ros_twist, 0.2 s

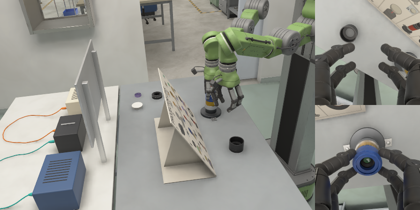R 504 123 954, 0 0 -100, -28 -96 0, 36, tips 18 -26 147, 18 26 147, -18 26 147, -18 -27 147. L 539 339 1033, -1 -1 -100, 43 -90 0, 42, tips 18 29 147, 18 -29 147, -18 -29 146, -18 29 147. Base. Camera 983 1182 1625, -17 -83 -53, -96 25 -8

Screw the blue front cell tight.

right_twist: {linear: {x: 0.002, y: 0.002, z: 0.000}, angular: {x: 0.00, y: 0.00, z: 0.00}}
right_gripper: {position: 0.019}
right_thumb: {thumb_x: 0.000, thumb_y: 0.024, thumb_z: -0.013}
right_index: {index_x: 0.000, index_y: -0.038, index_z: -0.016}
right_middle: {middle_x: 0.000, middle_y: -0.038, middle_z: -0.016}
right_ring: {ring_x: 0.000, ring_y: 0.043, ring_z: -0.016}
left_twist: {linear: {x: 0.000, y: 0.000, z: 0.000}, angular: {x: 0.00, y: 0.00, z: 0.00}}
left_gripper: {position: 0.042}
left_thumb: {thumb_x: 0.000, thumb_y: 0.000, thumb_z: 0.000}
left_index: {index_x: 0.000, index_y: 0.000, index_z: 0.000}
left_middle: {middle_x: 0.000, middle_y: 0.000, middle_z: 0.000}
left_ring: {ring_x: 0.000, ring_y: 0.000, ring_z: 0.000}
cmd_vel: {linear: {x: 0.000, y: 0.000}, angular: {z: 0.00}}
